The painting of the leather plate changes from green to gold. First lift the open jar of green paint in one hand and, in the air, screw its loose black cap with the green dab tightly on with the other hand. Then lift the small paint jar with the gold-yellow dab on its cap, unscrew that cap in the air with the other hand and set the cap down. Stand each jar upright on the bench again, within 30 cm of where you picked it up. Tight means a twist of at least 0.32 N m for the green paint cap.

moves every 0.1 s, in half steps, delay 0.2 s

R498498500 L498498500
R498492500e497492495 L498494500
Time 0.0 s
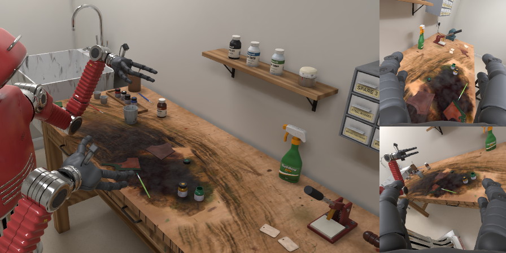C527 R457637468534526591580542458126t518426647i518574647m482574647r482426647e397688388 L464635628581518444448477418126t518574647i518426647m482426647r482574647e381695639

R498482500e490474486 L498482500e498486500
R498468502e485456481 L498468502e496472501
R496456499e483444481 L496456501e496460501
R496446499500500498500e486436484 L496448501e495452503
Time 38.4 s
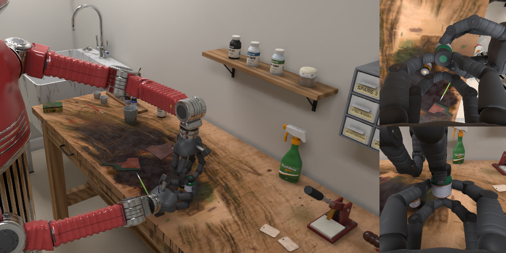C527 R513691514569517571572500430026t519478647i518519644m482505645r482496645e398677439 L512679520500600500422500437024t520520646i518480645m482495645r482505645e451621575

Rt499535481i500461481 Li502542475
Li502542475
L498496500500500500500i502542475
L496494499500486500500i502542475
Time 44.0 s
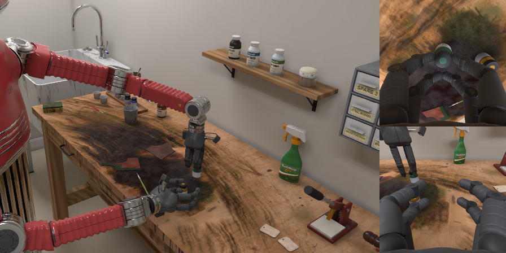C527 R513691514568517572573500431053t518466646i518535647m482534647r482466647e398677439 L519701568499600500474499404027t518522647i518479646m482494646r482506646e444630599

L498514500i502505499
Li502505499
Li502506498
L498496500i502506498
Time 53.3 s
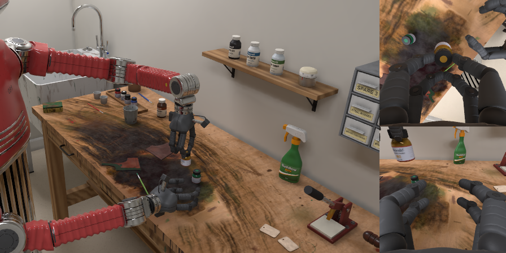C527 R513691515568517572573500431053t518466646i518535647m482534647r482466647e398676439 L508667536500600500451500413024t518520645i518481645m482497646r482506646e450617590

L511498443500532500500
L508510463500520498500
L505522483500510498500
L500528490500506500500
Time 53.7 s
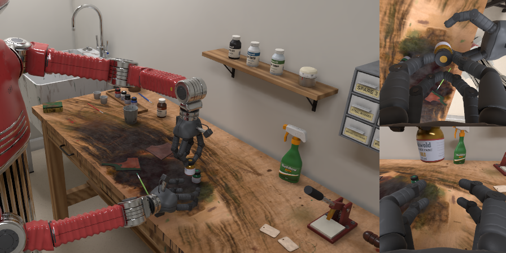C527 R513691514568517572573500431053t518466646i518535647m482534647r482466647e398676439 L511666521499600500430500429024t518520645i518481645m482497646r482506646e452615577

L499536496
L498538498
L498534500498500498500
L498530500
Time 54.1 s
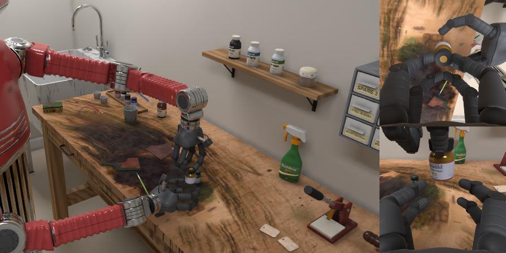C527 R513691514568517572573500431053t518466646i518535647m482534647r482466647e398676439 L512673519499600501427500432024t518520645i518481645m482497646r482506646e451618574

L498518502
hold
L498496500
hold
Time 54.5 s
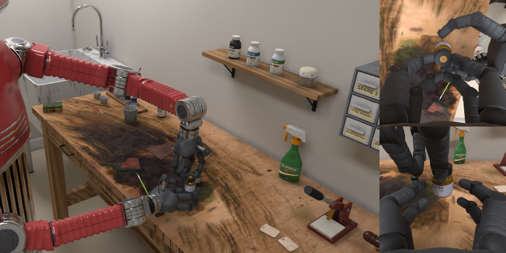C527 R513691514568517572573500431053t518466646i518535647m482534647r482466647e398676439 L512679519500600500427500432024t518520645i518481645m482497646r482506646e451620575

Rt500501500i500498500m500498500r500502500
Rt500505500i500495500m500495500r500505500
hold
Rt500504500i500495500m500495500r500505500
Rt500504500i500495500m500495500r500505500
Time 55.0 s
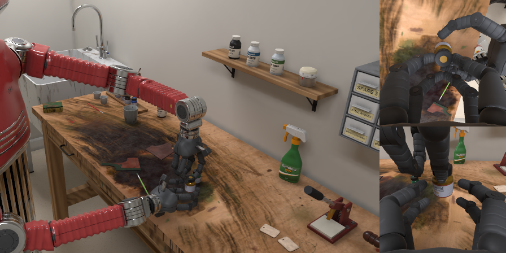C527 R513691514568517572573500431045t518470646i518531647m482530647r482470647e398676439 L512679519500600500427500432024t518520645i518481645m482497646r482506646e451620575

Rt500504500i500495500m500495500r500505500
Rt500504500i500495500m500495500r500505500
Rt500504500i500495500m500495500r500505500
Rt500504500i500495500m500495500r500505500
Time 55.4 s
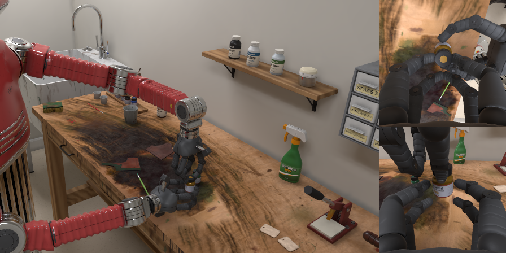C527 R513691514568517572573500431035t518474646i518525647m482524647r482476647e398676439 L512679519500600500427500432024t518520645i518481645m482497646r482506646e451620575

Rt500504500i500495500m500495500r500505500
Rt500499500i500499500m500495500r500505500
Rt500499500m500495500r500505500
Rm500495500r500505500
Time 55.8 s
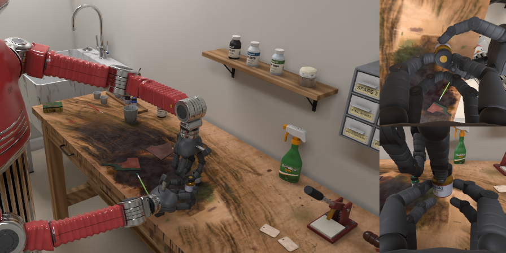C527 R513691514568517572573500431031t518476647i518523647m482519647r482481647e398676439 L512679519500600500427500432024t518520645i518481645m482497646r482506646e451620575

Rm500495500r500505500
Rm500495500r500505500
Rm500495500r500505500
Rm500494500r500506500
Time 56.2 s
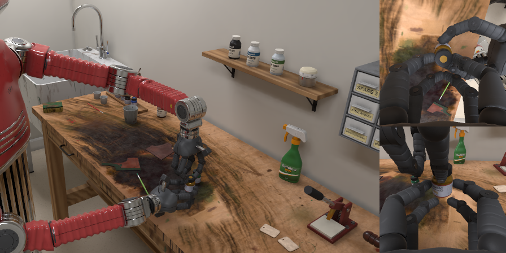C527 R513691514568517572573500431032t518475647i518523647m482514647r482486647e398676439 L512679519500600500427500432024t518520645i518481645m482497646r482506646e451620575

Rm500494500r500506500
Rm500494500r500506500
Rt500505499i500491498m500492497r500507497
Rt500518493i500474489m500477486r500523486
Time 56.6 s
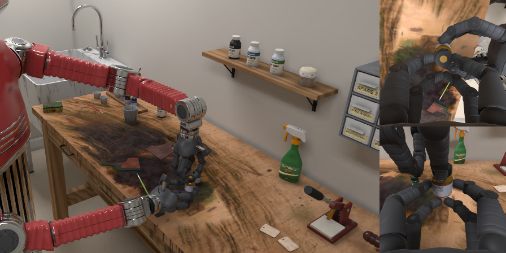C527 R513691514568517572573500431032t518475647i518524647m482508647r482493647e398676439 L512679519500600500427500432024t518520645i518481645m482497646r482506646e451620575

Rt500529487i500459478m500465473r500536473
Rt500531484i500456473m500462469r500538469
Rt500531485m500462470r500538470
hold
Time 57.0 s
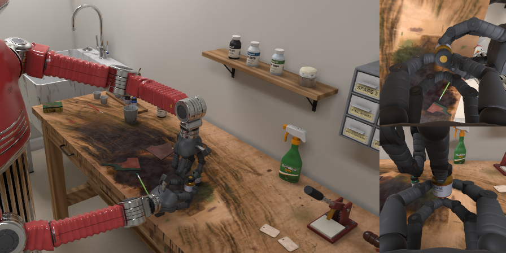C527 R513691515568517572573500431026t518479645i518521646m482504645r482495645e398676439 L512679519500600500427500432024t518520645i518481645m482497646r482506646e451620575

Ri500456474r500538471
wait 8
L496496497500476500500
L493496495500454500500
L493496493500442500500e499510494
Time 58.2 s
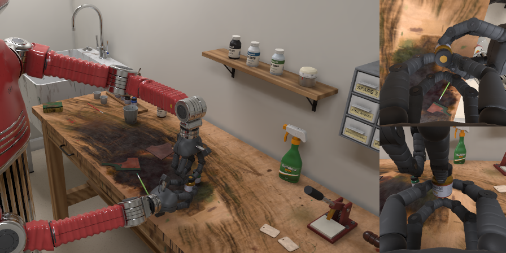C527 R513691515568517572573500431026t518479645i518521646m482504645r482495645e398676439 L511679519500600500434500424024t518520645i518481645m482497646r482506646e451620575

L493498493500442500500e497514493
Rt500528487i500454472 L493498493502440500500
Ri500453470 L495496493502438500500
L495496491500428500500
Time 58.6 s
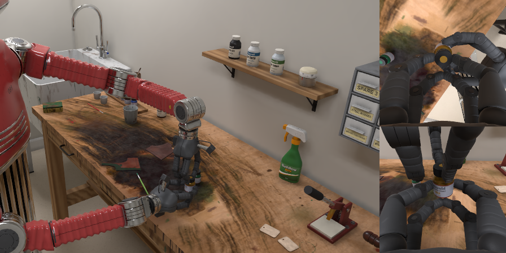C527 R513691515567517572573500432026t518480645i518523647m482504645r482495645e398676439 L510679517500600500465500406024t517520645i518481645m482497646r482506646e451622574

L498496489500418500500
Ri500455472 L498496488500412498500
L500498488500414498500
L502498488500412500500
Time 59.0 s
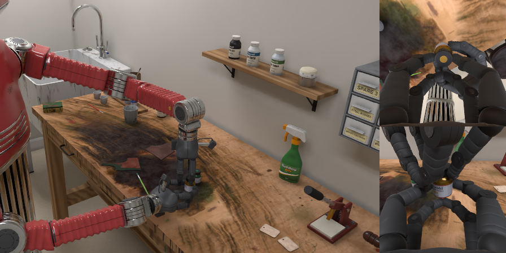C527 R513691514567517572573500432026t518479645i518521646m482504645r482495645e398676439 L510679515500600500520500402024t518520645i518481645m482497646r482506646e450623571

L504496490500418500500
L501496494502448500500
hold
hold
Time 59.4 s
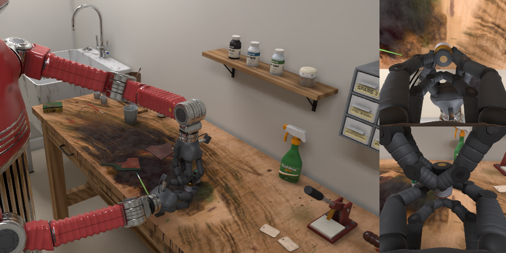C527 R513691515568517572573500431026t518479645i518521646m482504645r482495645e398676439 L511679513500600500567500426024t518520645i518481645m482497646r482506646e450624568

hold
Rt500491500i500497498m500500498r500501498
Rt500471502i500518503m500509501r500491501
Rm500509500r500491500
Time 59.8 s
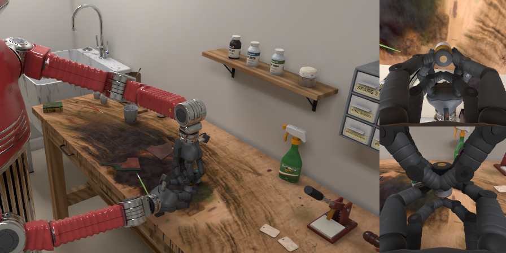C527 R513691514568517572573500431027t518477645i518521646m482505645r482495645e398676439 L511679513500600501568501427024t518520645i518481645m482497646r482506646e450623568

Rt500472499m500511501r500489501
Rt500483499i500519500m500512501r500488501
Rt500489500i500519499m500513501r500488501
Rt500493501i500519499m500513501r500487501
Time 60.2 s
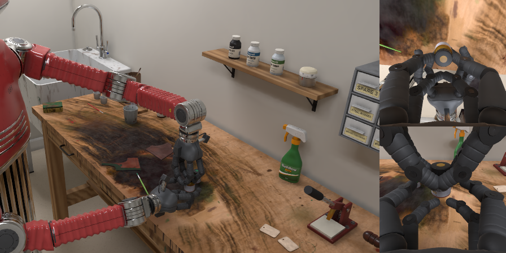C527 R513691514568517572573500431080t518444646i518540649m482517646r482484646e398676439 L511679513500600501568501427024t518520645i518481645m482497646r482506646e450623568

Rt500493500i500519497m500512500r500487500
Rt500492500i500519496
Rt500492499i500518495m500505500r500495500
Rt500492499i500514496
